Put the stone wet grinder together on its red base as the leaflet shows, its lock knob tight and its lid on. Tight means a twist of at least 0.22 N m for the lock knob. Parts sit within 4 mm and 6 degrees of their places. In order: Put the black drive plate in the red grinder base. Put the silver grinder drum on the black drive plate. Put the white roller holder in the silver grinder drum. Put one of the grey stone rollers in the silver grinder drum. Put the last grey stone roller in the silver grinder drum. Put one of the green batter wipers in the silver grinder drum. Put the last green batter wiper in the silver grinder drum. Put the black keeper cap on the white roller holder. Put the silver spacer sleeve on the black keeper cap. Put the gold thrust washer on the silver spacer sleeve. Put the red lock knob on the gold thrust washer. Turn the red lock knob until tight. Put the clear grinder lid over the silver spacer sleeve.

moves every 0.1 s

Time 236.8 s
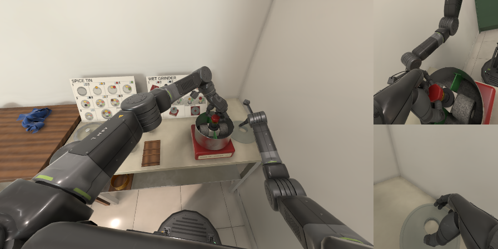C547 R591643389481589542592501540076t515501625i524592626m506592626r490540566l478539560e575613279 L533611365500600500413500549023t517480607i517428607m506455562r490458556l478458551e463561322 E507547

hold
hold
L498498498
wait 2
L498498498500499499500t500493498i501506498
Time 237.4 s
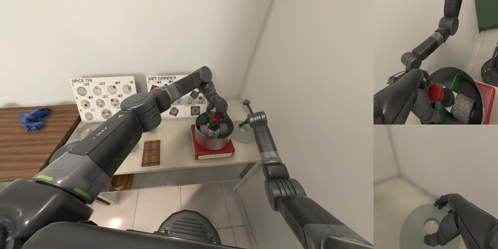C547 R591643388481589542592501540076t515501625i524592626m506592626r490540566l478539560e575613279 L533611365500600500413500549023t517480607i517428607m506455562r490458556l478458551e463561322 E507547

L498498498500497499500t500498500i500502500
L498498498501492500500t500501500i500499500
L498498499501484500500t500502500i500499500e475500506
L498498499500472500500t500502500i500498500
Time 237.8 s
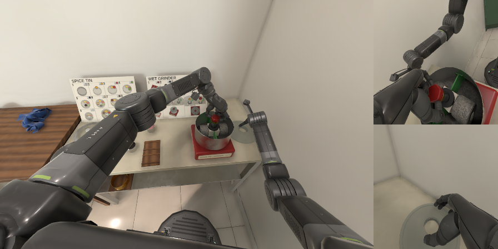C547 R591643389481589542592501540076t515501625i524592626m506592626r490540566l478539560e575613279 L533611365500600501408499539025t516481607i517426608m506455562r490458556l478458551e456562324 E507547

L498498499500461499500t499503500i500498500
L498499499500457499500t500503500i500497499
L498499498500457499500i499497499e469482503
L499499498500458499500i500499500
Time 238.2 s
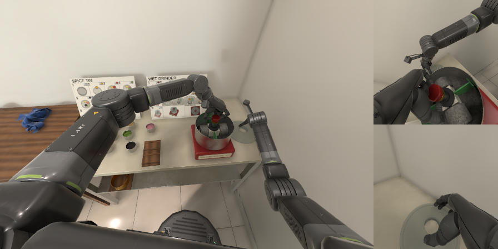C547 R591643389481589542592501540076t515501625i524592626m506592626r490540566l478539560e576613279 L533611365499600500401500486030t516484607i516423607m506455562r490458556l478458551e441558326 E507547

L499499498500460499500m500501505r500500503l500501502
L499498498499460499500m500502507r500501504l501502505e497491500
L499499498499459500500t500499500m500502507r501503505e504509500
L499499499500453500500m500500506r500501505l500501502e513518500
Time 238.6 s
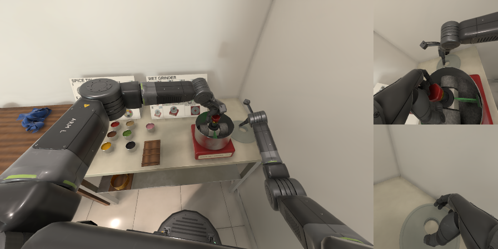C547 R591643389481589542592501540076t515501625i524592626m506592626r490540566l478539560e576613280 L532611365500600500423500436029t516484607i516423607m506457569r490459560l479460555e438553326 E507547

L499499499500447500500m500500505r500500504l500500502
L499498499500442500500r500499503
L500498499500440500500r500500502
L500498498501439501500r500500502l500500502
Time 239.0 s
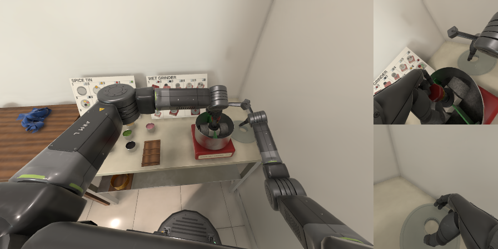C547 R591642389481589542592501540076t515501625i524592626m506592626r490540566l478539560e576613280 L532610365501600499477499403028t516483607i516423607m506457574r490459564l478460557e450556325 E507547

L500499498500441501500e557503488
L499499497500450501500r500500501
L498500497499462501500l501500501e540499487
L497500497499478501500
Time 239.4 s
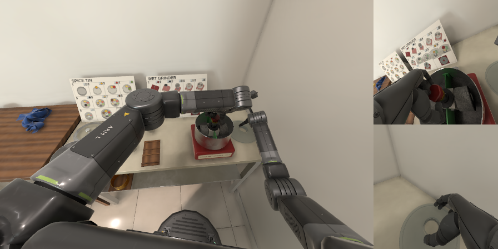C547 R591643389481589542592501540076t515501625i524592626m506592626r490540566l478539560e575613280 L532611364501600500552500415028t516483607i516423607m506457574r490460566l478461559e468558321 E507547

L498499498500491501500
L498499499500498500500
hold
L499499499500500500500
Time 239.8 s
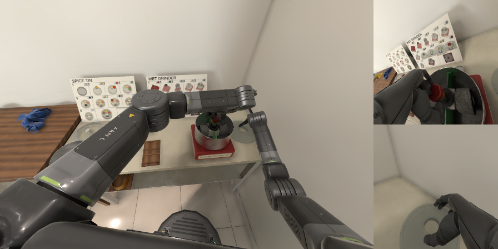C547 R591643389481589542592501540076t515501625i524592626m506592626r490540566l478539560e575613280 L532611364500600500559500419028t516483607i516423607m506457574r490460566l479461559e471557320 E507547

Lt500494499i500505500
L499499499500501500500
L498498499500505500500i500505500
L498498499500512500500t500502500i500501500
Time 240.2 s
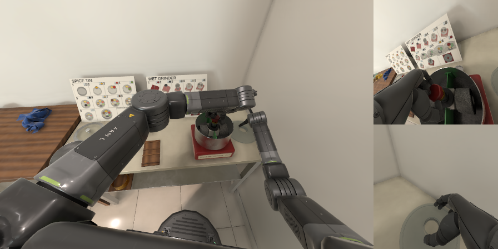C547 R591643389481589542592501540076t515501625i524592626m506592626r490540566l478539560e575613280 L532611364500600500557500418023t516479606i516426608m506457574r490460566l479461559e470557320 E507547

L498498499500522500500t500498499i501504498m500500499r500500499l500500499e480495508
L498499500500534500500t500494498i501507497m500500497r500500497l500500497
L499499499500546499500t500491498i501509497
L499498499500554499500m500500497r500500497e450496510
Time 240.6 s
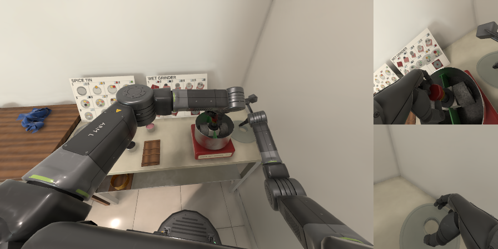C547 R591642389481589542592501540076t515501625i524592626m506592626r490540566l478539560e575613280 L532610365500600500518500402023t517479606i517427607m506457571r490460564l479461557e458555324 E507547

L499498499500557499500t500491498i501509497m500500497r500500497l501499498
L499499499500559500500i502510497m500500497l501499498
L500499499500556499500m500500497r500500497l501499498e464503501
L500499499500549499500m500500497r500500497l500500498e476491500
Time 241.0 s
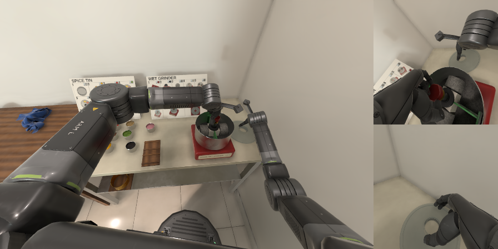C547 R591643389481589542592501540076t515501625i524592626m506592626r490540566l478539560e576613279 L532611365499600500443499418022t516479606i517427607m506457568r490460561l479460555e441556326 E507547

L500498499500542499500e488485500
L500498499500539499500t501491498i501510497m500500497r500499497l500500498
L500498499500539499500
L499499498500539499500
